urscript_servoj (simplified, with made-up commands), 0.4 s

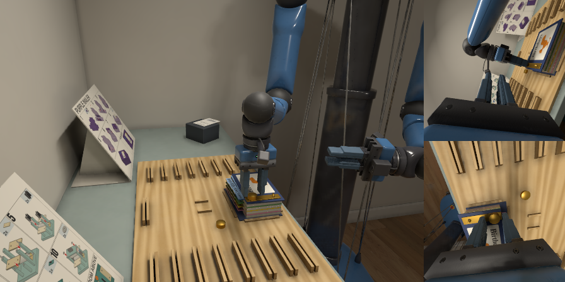R joints -8 11 96 0 -107 146, 494 -156 96, 0 0 -100, 67 -74 0, 36. L joints 1 -14 102 93 -67 4, 439 18 210, 41 -91 4, -10 -8 -99, 16. Torso joints 747. Base. Camera 1136 71 489, -82 -45 -36, -49 87 1
right: servoj([-0.1430, 0.1869, 1.6823, 0.0002, -1.8691, 2.5495])
right: rq_move(158)
left: servoj([0.0210, -0.2380, 1.7762, 1.6242, -1.1681, 0.0736])
left: rq_move(211)
set_torso([0.747])
set_base([0.000, 0.000, 0.0000])

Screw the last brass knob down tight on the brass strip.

right: servoj([-0.0745, 0.2675, 1.6100, 0.0541, -1.9018, 1.9070])
left: servoj([0.0208, -0.2372, 1.7752, 1.6240, -1.1678, 0.0737])
set_base([0.000, 0.000, -0.0002])
